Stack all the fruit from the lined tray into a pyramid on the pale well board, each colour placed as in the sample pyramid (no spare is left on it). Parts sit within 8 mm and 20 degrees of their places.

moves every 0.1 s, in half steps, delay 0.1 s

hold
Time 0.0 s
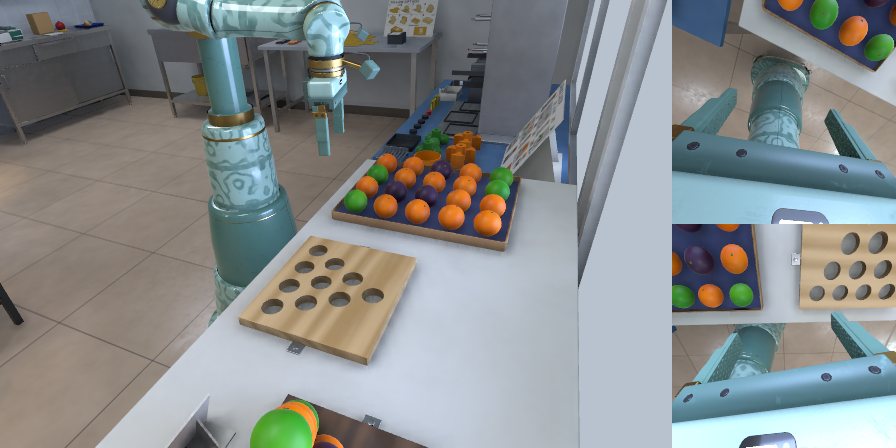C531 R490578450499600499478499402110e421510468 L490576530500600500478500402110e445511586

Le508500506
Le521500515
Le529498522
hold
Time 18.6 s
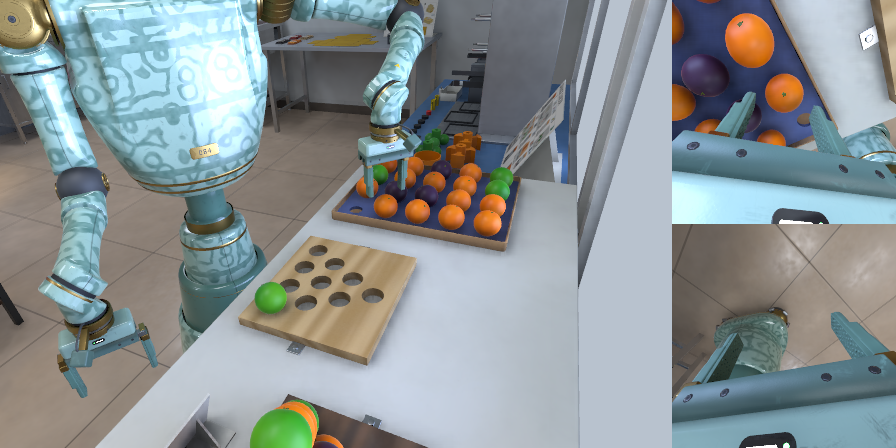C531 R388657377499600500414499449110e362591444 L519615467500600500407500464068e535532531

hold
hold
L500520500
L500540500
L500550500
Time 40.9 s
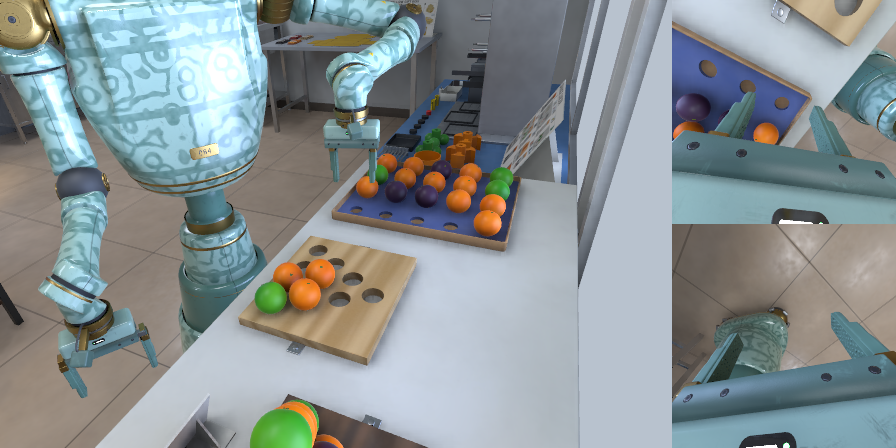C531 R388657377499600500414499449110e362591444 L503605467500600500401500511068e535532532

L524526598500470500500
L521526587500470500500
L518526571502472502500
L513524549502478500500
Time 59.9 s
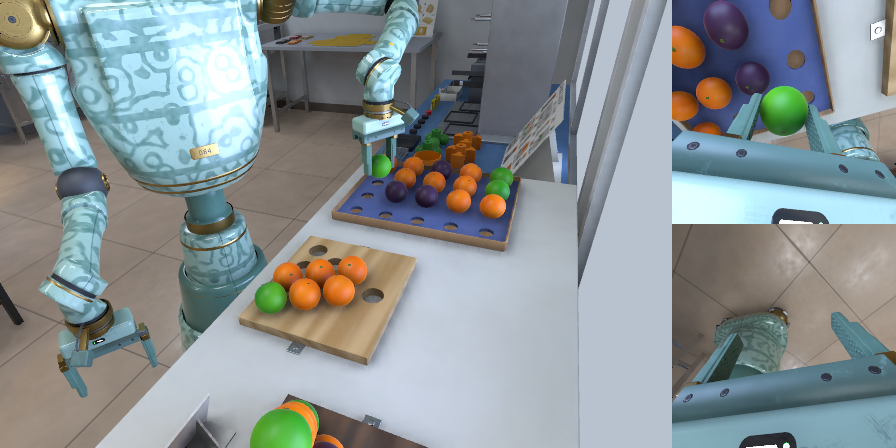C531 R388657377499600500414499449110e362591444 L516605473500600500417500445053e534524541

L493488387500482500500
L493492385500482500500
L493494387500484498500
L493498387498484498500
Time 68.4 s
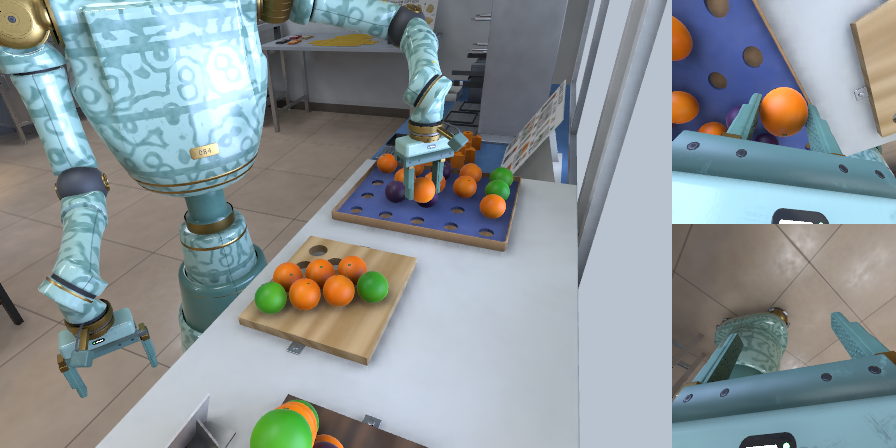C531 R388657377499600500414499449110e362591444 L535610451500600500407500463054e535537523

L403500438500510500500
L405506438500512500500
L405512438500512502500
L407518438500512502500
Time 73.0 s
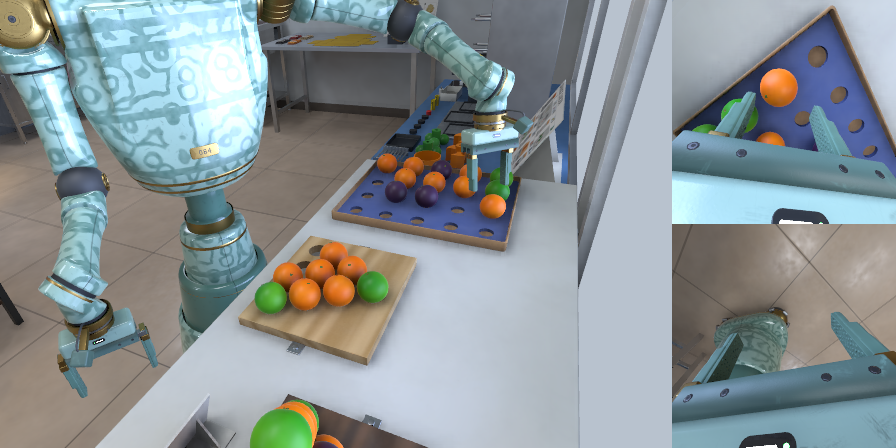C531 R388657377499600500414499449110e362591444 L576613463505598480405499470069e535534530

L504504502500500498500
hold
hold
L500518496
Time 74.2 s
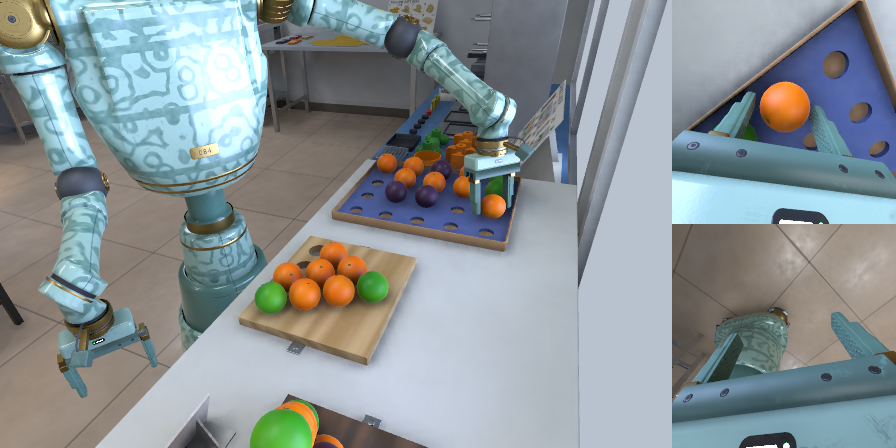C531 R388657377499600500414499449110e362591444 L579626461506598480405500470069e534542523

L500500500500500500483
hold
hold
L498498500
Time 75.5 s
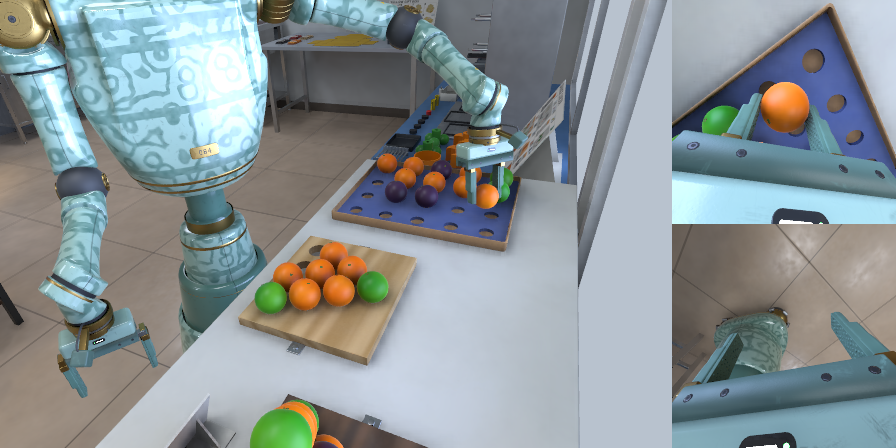C531 R388657377499600500414499449110e362591444 L571617459506598482406500467053e535537527

L402458470504492504500
L398464470504492504500
L396470468506492504500
L394476468506492502500
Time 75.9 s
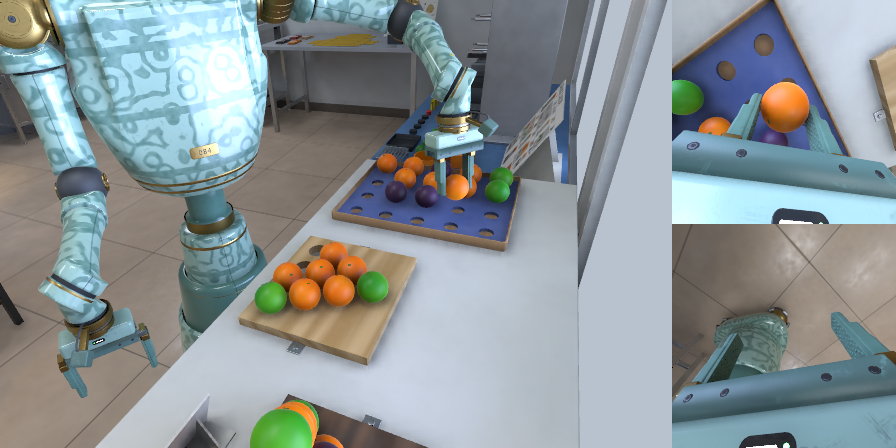C531 R388657377499600500414499449110e362591444 L549608452506599486408500461053e535534528

L392482466504494502500
L392486466504494504500
L394488466504492504500
L394492466504492502500
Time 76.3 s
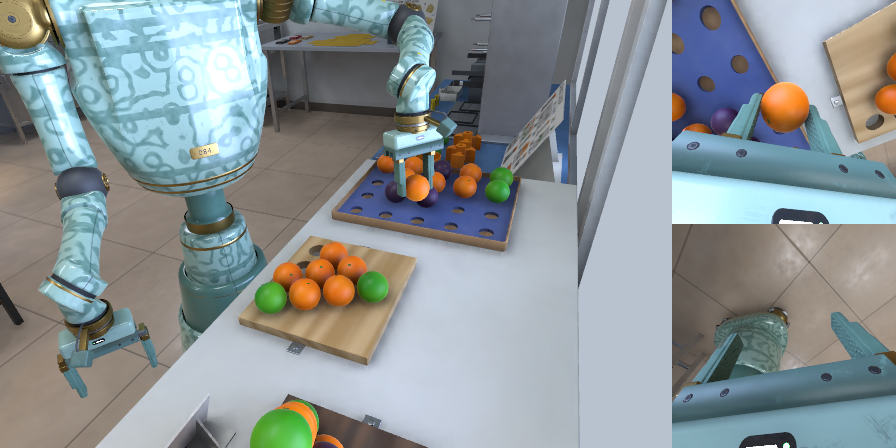C531 R388657377499600500414499449110e362591444 L530604446505599489410500457053e535537523

L394496464504492502500
L394500464506492504500e488526423
L394506464506492504500
L396510462504494502500
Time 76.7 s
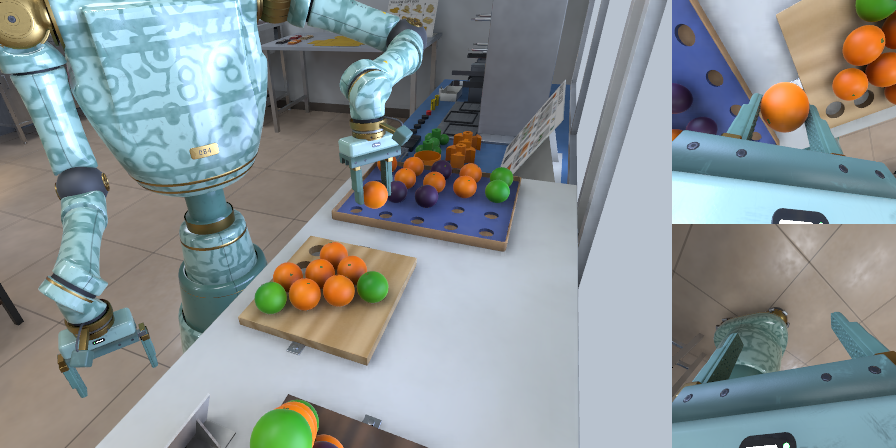C531 R388657377499600500414499449110e362591444 L507604438504600492413499451053e534543509

L398516462504494502500
L400522460504492502500
L406534456504492502500
L414544455504492504500
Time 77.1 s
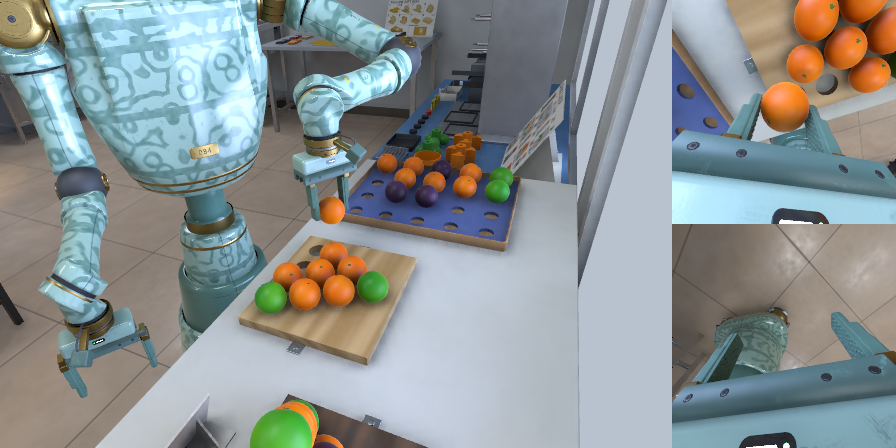C531 R388657377499600500414499449110e362591444 L483608429502600496416500446053e524552486

L438554462504492504500
L464558470502494502500
L487552477502496502500
L501542486502496502500
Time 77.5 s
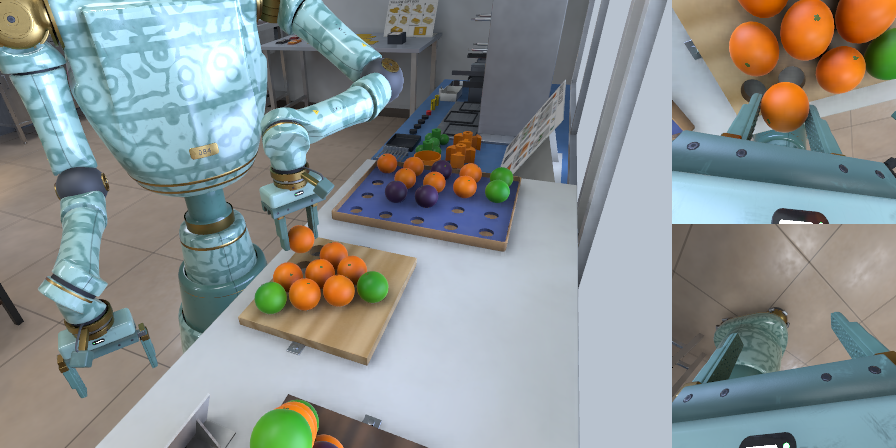C531 R388657377499600500414499449110e362591444 L472620421501600500419500442053e515558478

L507528490
L504518494
hold
hold
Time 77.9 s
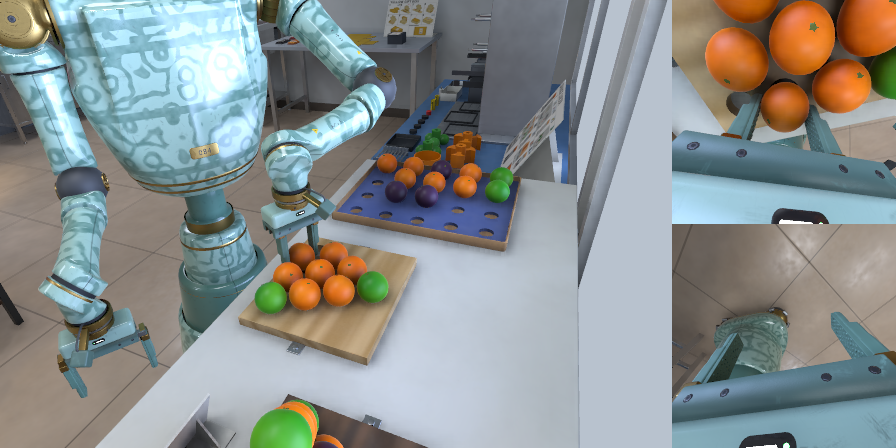C531 R388657377499600500414499449110e362591444 L473625419500600500420500441053e513560478

hold
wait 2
L502500502
hold
hold
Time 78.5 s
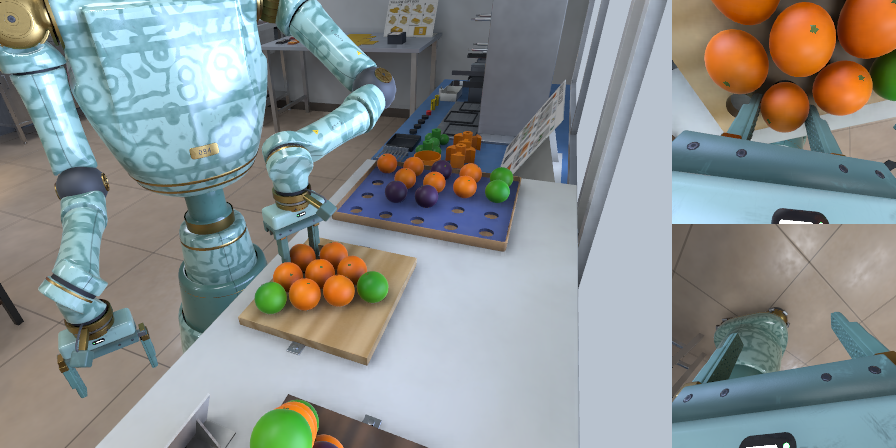C531 R388657377499600500414499449110e362591444 L473626419500600500420500441053e513560478

hold
L500498502500500500508
hold
hold
hold
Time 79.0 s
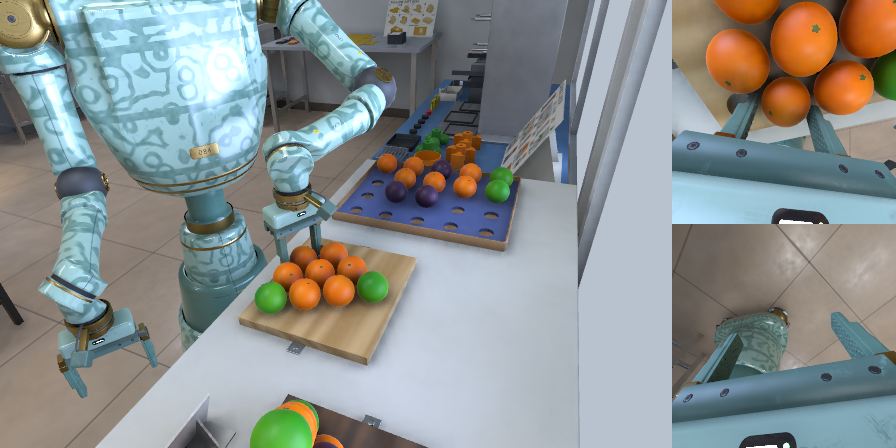C531 R388657377499600500414499449110e362591444 L473625419500600500419500441061e513560478

L498490504
L493472510
L499452520498502498500
L512440531496502498500
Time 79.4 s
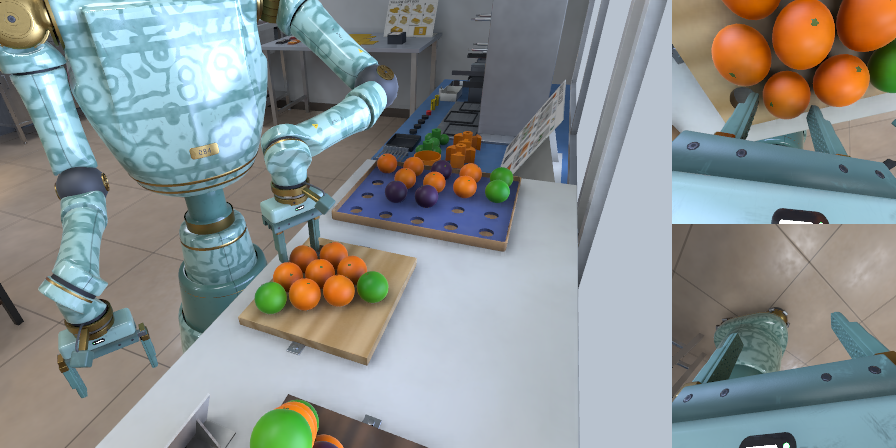C531 R388657377499600500414499449110e362591444 L472622421500600500419500441061e514559478

L534438542496504498507
L559444554498504498500
L579456557498504498500
L589468557498504498500e549468589
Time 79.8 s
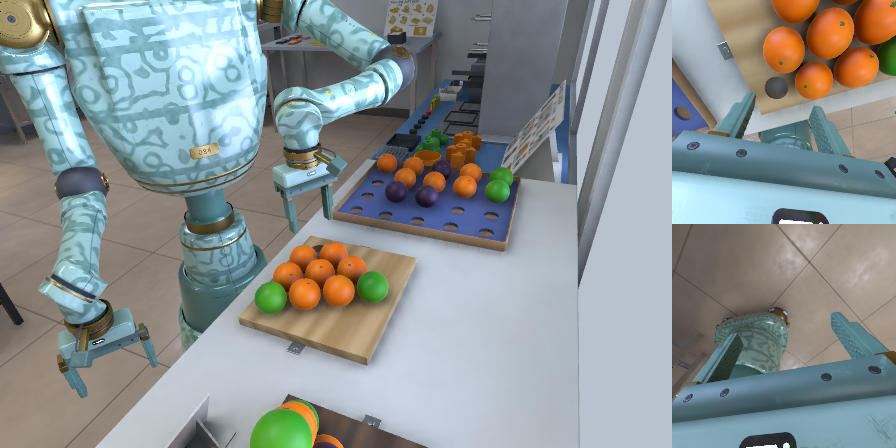C531 R388657377499600500414499449110e362591444 L481609430502600497418500443068e524552486

L593476556496504498500
L593482554
L595486550498504498500
L597492550496504498500
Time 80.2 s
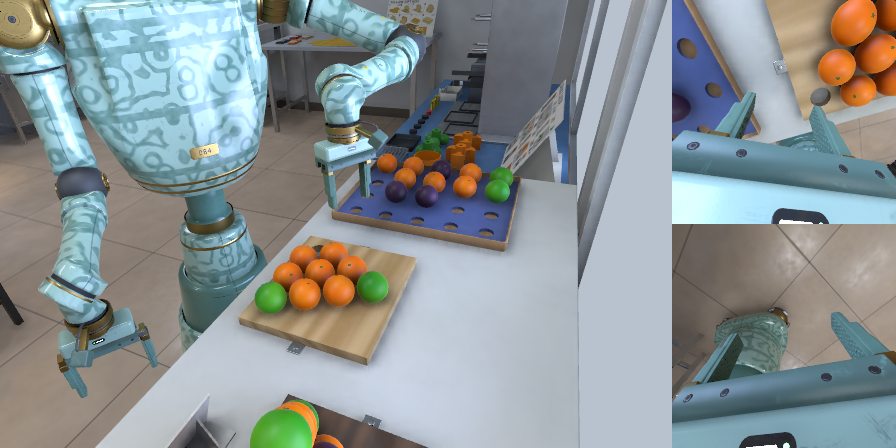C531 R388657377499600500414499449110e362591444 L500605441503600494416499445068e533545506

L599496550496504496500
L597498550496504496500
L597498548
L597502546496504498500
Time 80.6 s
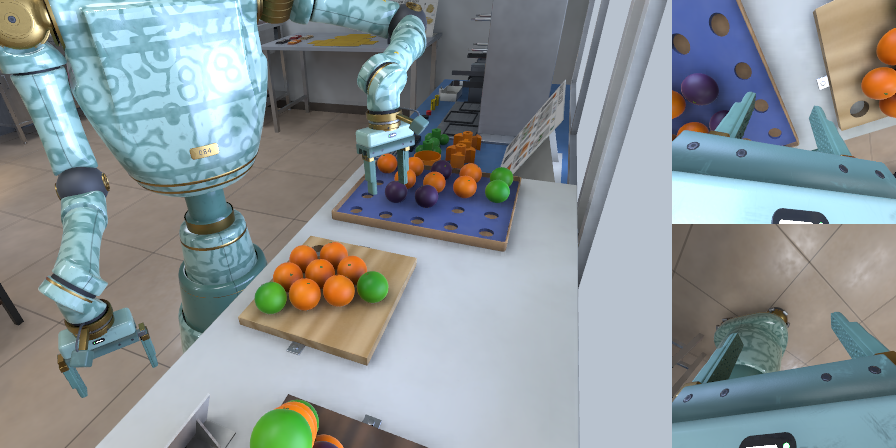C531 R388657377499600500414499449110e362591444 L521604452505599491415499448068e536536524

L599504546496504498500
L599506546496504496500
L599508546496504496500
L600508544496504498500
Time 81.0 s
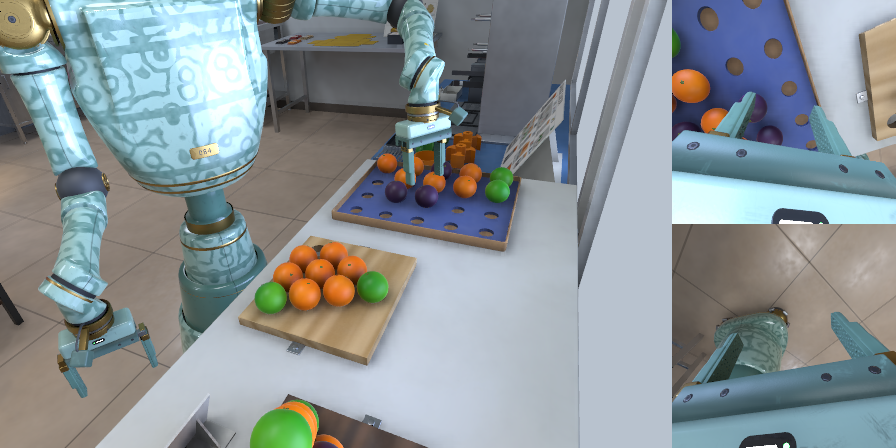C531 R388657377499600500414499449110e362591444 L542605461506599488413500450068e535528535

L598510544496504498500
L600514544496504496500
L598518544496504496500
L598520542496504496500
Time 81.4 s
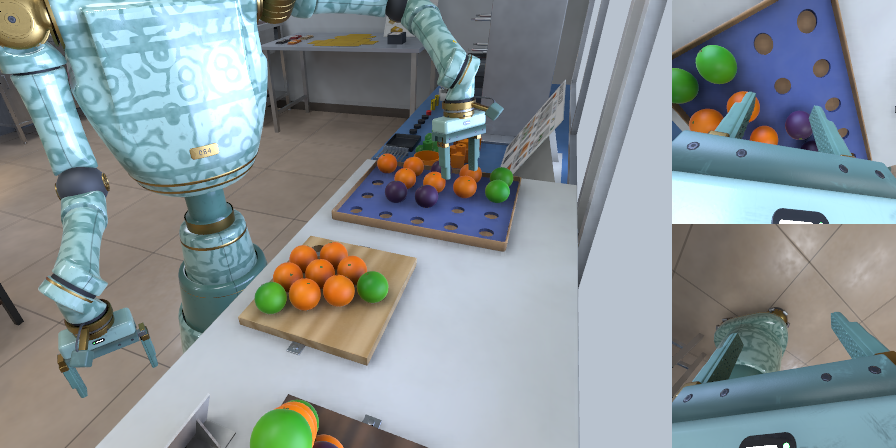C531 R388657377499600500414499449110e362591444 L563608471507599485412499453068e534524540

L590520537496504498500
L576522533496504498500
L559522523
L541520514498502496500
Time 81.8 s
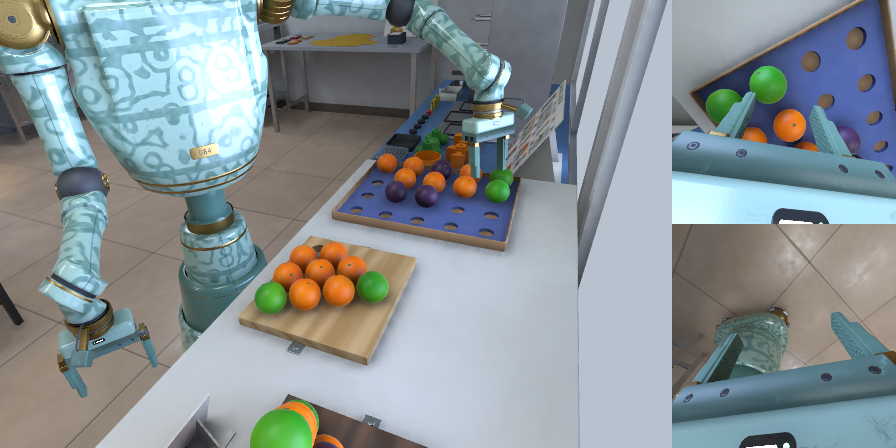C531 R388657377499600500414499449110e362591444 L581612478508598482411499455068e534527538

L522514507
hold
L500500500
hold
hold
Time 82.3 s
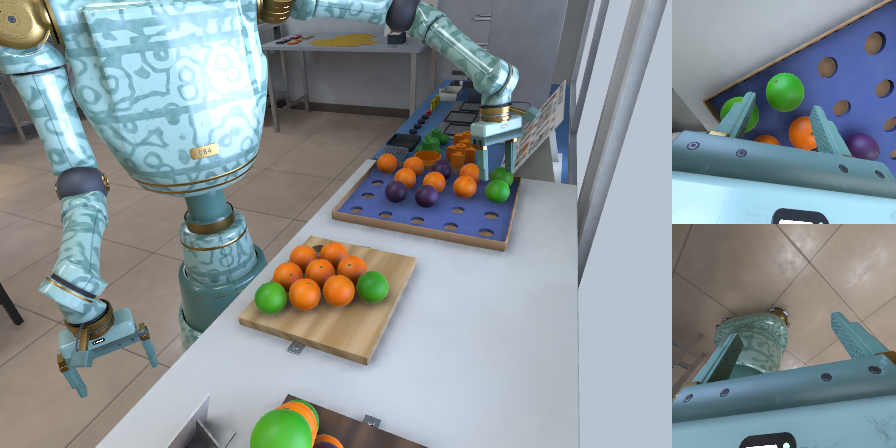C531 R388657377499600500414499449110e362591444 L586614480510598481410500456068e534530536

hold
L502518496
L503538490
L503550488
L505548490
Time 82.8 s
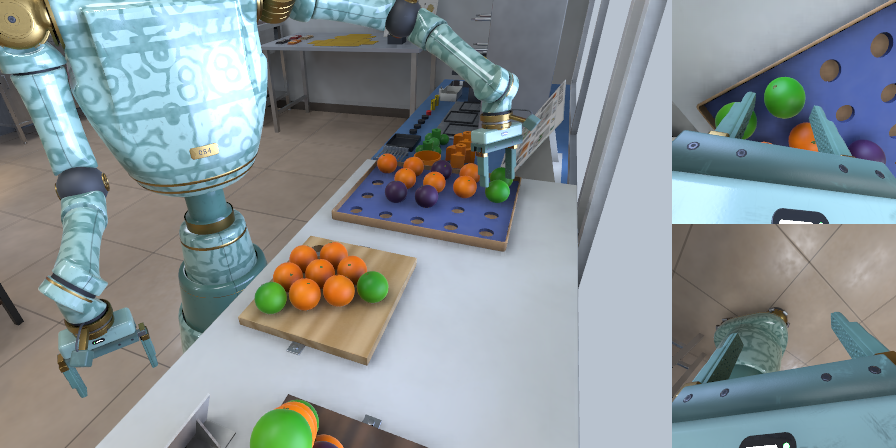C531 R388657377499600500414499449110e362591444 L586620478509598481410500456068e534532534

L502536492
L502520494
L500508498
hold
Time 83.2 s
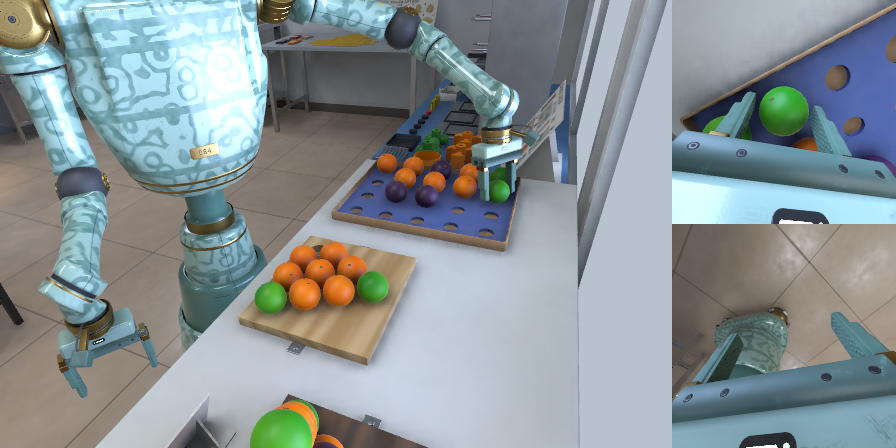C531 R388657377499600500414499449110e362591444 L587627477509598481410500456068e534538529

hold
L500498502500500500483
hold
hold
